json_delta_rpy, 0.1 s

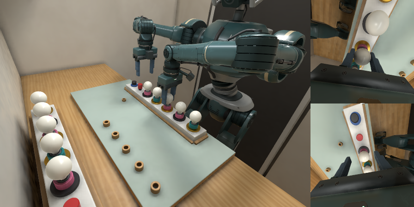R 330 -244 991, 0 0 -100, -100 2 0, 70. L 331 -55 924, 0 -1 -100, 99 13 0, 44. Base. Camera 775 403 1287, -54 -66 -52, -80 60 5

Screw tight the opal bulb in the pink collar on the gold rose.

{"left": {"grip": 0.53}}
